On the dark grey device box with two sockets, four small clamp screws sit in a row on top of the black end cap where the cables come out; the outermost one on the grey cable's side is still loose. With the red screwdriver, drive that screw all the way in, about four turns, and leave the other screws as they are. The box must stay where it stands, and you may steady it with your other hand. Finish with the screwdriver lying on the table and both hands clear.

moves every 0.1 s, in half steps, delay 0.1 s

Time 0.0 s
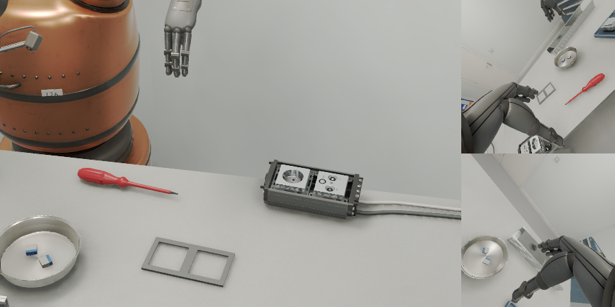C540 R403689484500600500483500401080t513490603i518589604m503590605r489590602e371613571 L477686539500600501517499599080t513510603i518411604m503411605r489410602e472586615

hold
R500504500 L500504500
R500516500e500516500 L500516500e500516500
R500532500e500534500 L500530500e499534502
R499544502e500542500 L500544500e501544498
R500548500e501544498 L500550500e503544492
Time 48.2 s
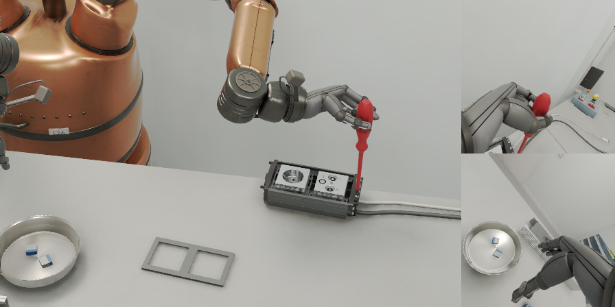C540 R403714484500600500483500401080t513490603i518589604m503590605r489590602e371639571 L557694501585529455453500411011t515478604i514446605m505462558r492466552e504671571

L500502500t498496500i499503500
L503504499t499497499i500503499
L503506499t501481493i503519493m500500499r500500499
L503506499t503467484i506532483m500500497r500500497
L503506499t505460477i508537476
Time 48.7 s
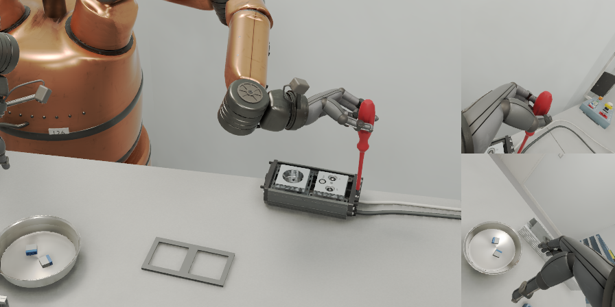C540 R403714484500600500483500401080t513490603i518589604m503590605r489590602e371639571 L557695500587529460458500409007t514475604i513448605m505463560r492466555e503672570

L503510499m500500498
L501514498500506500500m500500498r500500498
L503516499500520500500t503463478m500500498r500500498
L504518501500536500500m500499498r500500498
L505514503502548501500t501467480i507532479r500500498
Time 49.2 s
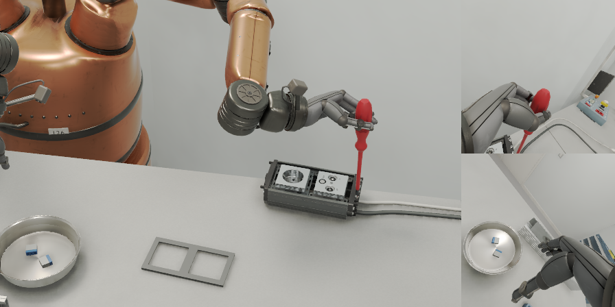C540 R403714484500600500483500401080t513490603i518589604m503590605r489590602e371639571 L558696500583528452450500414000t518470602i514452603m505462553r492466551e507670576

L506514502502558501500
L506512502499566502500t499467480m500501500r500500498e537464599
L504512501499570502500e531468605
L504512501502574501500e523474602
L504512501502578501500r500499499
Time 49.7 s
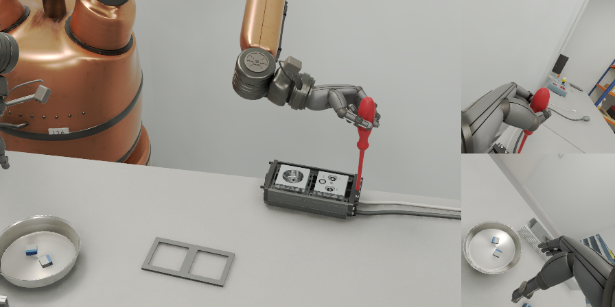C540 R403714484500600500483500401080t513490603i518589604m503590605r489590602e371639571 L558696500550528418414501448000t518470602i514453603m505461552r492466549e515661596

L504512501499578502500
L503512499499578502500
L503512499502576501500
L504512501502572501500t498466480r499499499
L504512501502566501500
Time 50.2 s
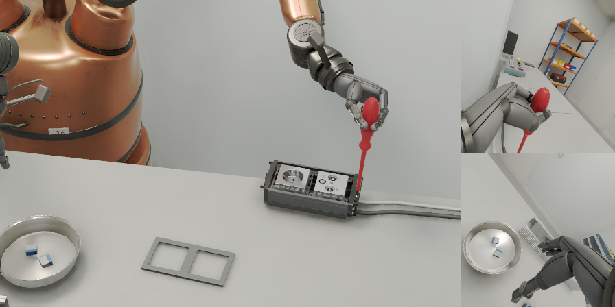C540 R403714484500600500483500401080t513490603i518589604m503590605r489590602e371639571 L557697499478529407403501523000t518470602i514453603m505461552r492465548e520667619

L505512503502560501500
L502514501499550502500
L500514500499538502500
L499514502502522501500
hold
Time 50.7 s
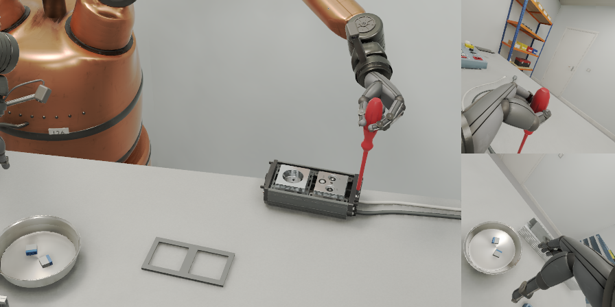C540 R403714484500600500483500401080t513490603i518589604m503590605r489590602e371639571 L557697500440529425422501562000t518470602i514453603m505461552r491464547e522681613

hold
hold
L500510500t497477489i503522488
L499506502t499494498i501506498m500500501
L499504502502498501500t500501500i500499500
L501504503502494501500t500503500i499497500
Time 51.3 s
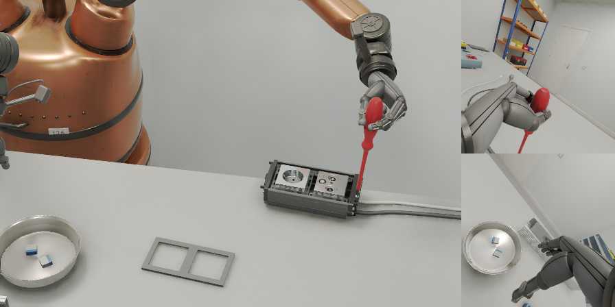C540 R403714484500600500483500401080t513490603i518589604m503590605r489590602e371639571 L557697500440529426423500563002t518471603i515452603m505461552r491464547e522681614

L498500503500484500500t500503500i499497500
L496496502500468500500
L492492502502450501500t499503500i500498500r500500501
L490490501502438501500t499502500m500501501
L490490501500428500500r500501501e472400477
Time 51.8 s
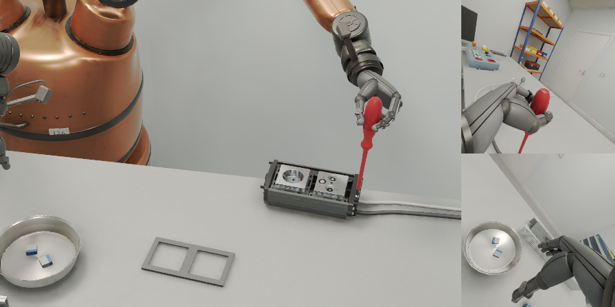C540 R403714484500600500483500401080t513490603i518589604m503590605r489590602e371639571 L557696500464529411407499537008t518475603i514448604m505461553r491464547e520666620

L493492500498420499500t499501501m500500502r500501501e466412446
L494494501500412500500t498502501i499498501m500501504r500501503e468438419
L493490500500408500500t497502501i499497501m500501504r501501504
L491494499502410501500t497502501i499496501m500501504r501501504
L492500494502412501500m500501503r500501504e477544379
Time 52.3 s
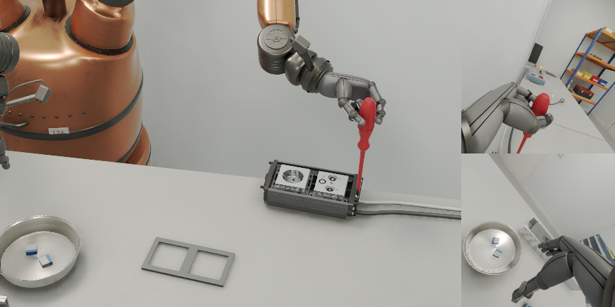C540 R403714484500600500483500401080t513490603i518589604m503590605r489590602e371639571 L557694501538528412408500460011t516478604i514445604m505462557r491465551e512654598

L493502493502418501500t498501501i499498501m500501503e472560380
L493502493502428501500m500501503r500500502e463560386
L492502494502442501500i500499500m500500502
L493504496500456500500t499495500i500504500m500500502r500500502
L498504499500474500500t499494500i500505500
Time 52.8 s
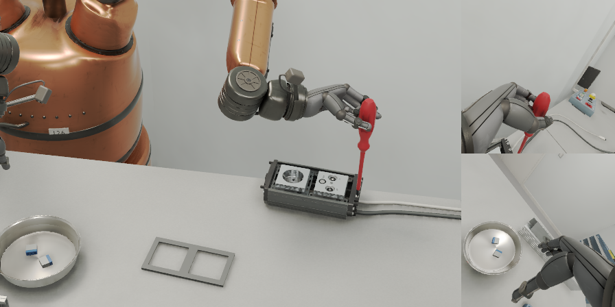C540 R403714484500600500483500401080t513490603i518589604m503590605r489590602e371639571 L557694501584529454452500412013t513479605i513443605m506463561r492466554e503668571

L501504498
Lt500494499i500505499
L503504499t502478492i504521492m500500499r500500498
Lt504465481i507534481m500500497
L503504499t505461476i507537476r500500497
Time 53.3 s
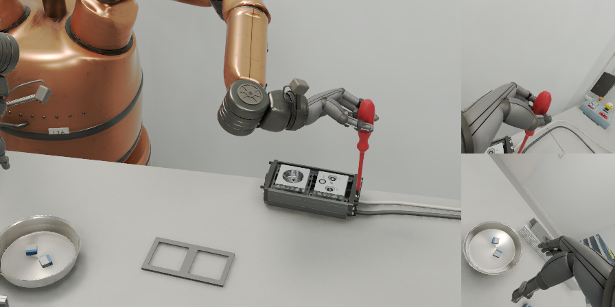C540 R403714484500600500483500401080t513490603i518589604m503590605r489590602e371639571 L558695500587529461459501409005t514474604i515448605m506463560r491466555e502669569

L502508501m500500498
L500512500500504500500t504462477i506533478m500500498r500500498
L500514500499516502500i506533479m500500498r500500498
L503518499499530502500t503463478m500500498r500500498
L503518502500544500500
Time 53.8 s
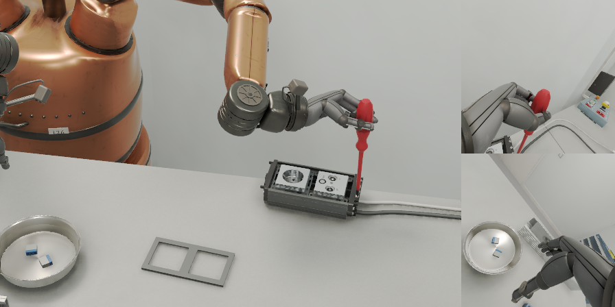C540 R403714484500600500483500401080t513490603i518589604m503590605r489590602e371639571 L558696500584528454452500413003t516471603i515451604m506461555r491466552e505667574

L506516502502556501500t502464478m500501499r500500498
L506514502501564503500e536460594
L504514501501568503500e530464599
L506514502502572501500r500499498e523468599
L504514501502576501500e520476597
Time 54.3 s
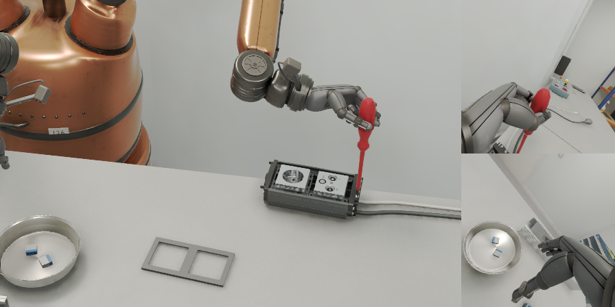C540 R403714484500600500483500401080t513490603i518589604m503590605r489590602e371639571 L558696500547528417413501451002t517471603i515451603m506460553r491466549e513656598

L504514501501578503500e520496590
L504514501501578503500e524526583
L504514501502576501500t501464479m500502500r500499499e531562576
L506514502502574501500
L507514504502568501500
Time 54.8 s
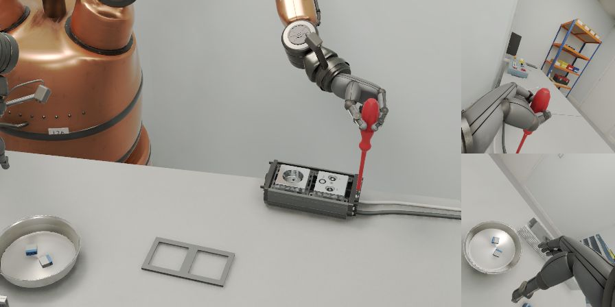C540 R403714484500600500483500401080t513490603i518589604m503590605r489590602e371639571 L557697499482529406402501519001t517470603i515452603m506461551r491465547e520665618

L507512504502562501500
L506514502500552500500
L502514501500542500500t499465479i506530480
L499514502502526501500
hold
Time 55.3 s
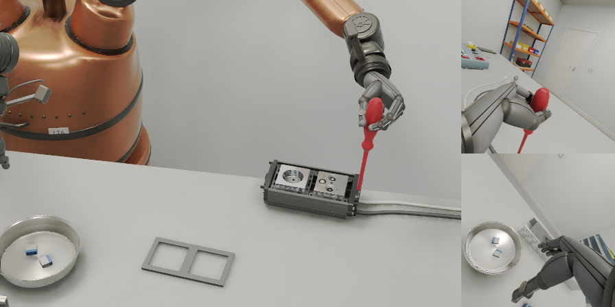C540 R403714484500600500483500401080t513490603i518589604m503590605r489590602e371639571 L557697500441529425422501562000t518470603i515453603m505462550r491464547e522683614

hold
L500510500t498471484i504525485m500500502
L502506501t498488496i501511496m500500501
L501504503502498501500t500501500i500499500
L501504503500494500500t500503500i500497500
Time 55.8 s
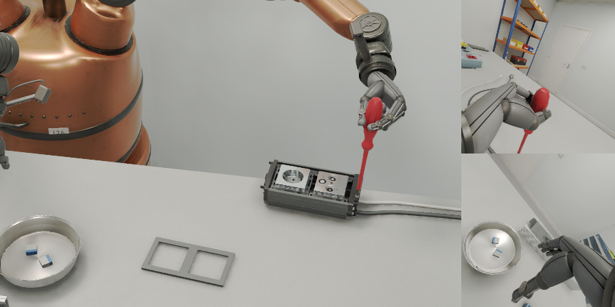C540 R403714484500600500483500401080t513490603i518589604m503590605r489590602e371639571 L557697500440529426423500563001t518471603i514452604m505461550r491464547e522682614

L499500502500482500500t500504500i500496500
L497496501502468501500
L492490502502452501500t499504500i500497500m500501501r500500501
L490490501500438500500i500499500
L488492499500428500500m500500501
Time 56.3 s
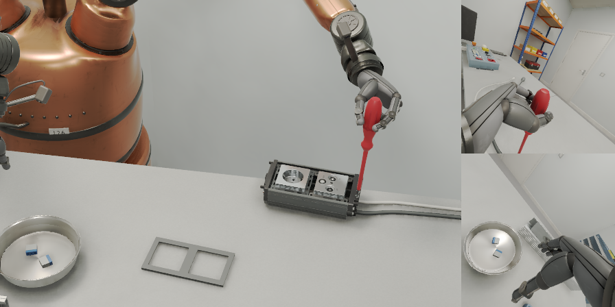C540 R403714484500600500483500401080t513490603i518589604m503590605r489590602e371639571 L557696500464529411407499537008t518476603i514447604m505462551r491464547e520666619

L493492500500420500500t498501501i499499501m500501504r500501502e449382428
L496490502498412499500t498501501i499498501m500501505r500501503e452424410
L494490501500408500500t497501501i499497501m500501505r500501504e464470399
L492494497502408501500t497501500m500500505r500501504e475512392
L490500493502412501500t497501500i499497500m500500505r500501504e480544386
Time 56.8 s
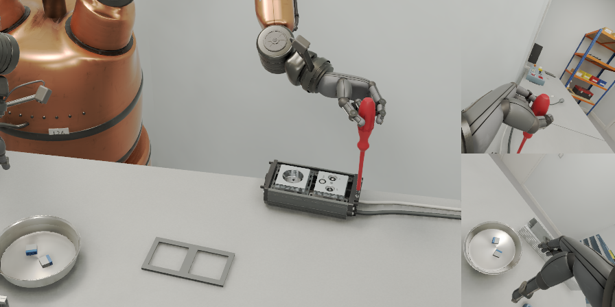C540 R403714484500600500483500401080t513490603i518589604m503590605r489590602e371639571 L558693501538528412408500460011t515478604i514445605m505464556r491465551e509650596

L490504493503420502500t498501500m500500502e475560385
L491502492501426503500m500500502e467566391
L493502493501442503500m500500502r500500501e464558409
L493504496502456501500t499496500i500503500m500500503r500500501e467552430
L497504498500476500500e479532460
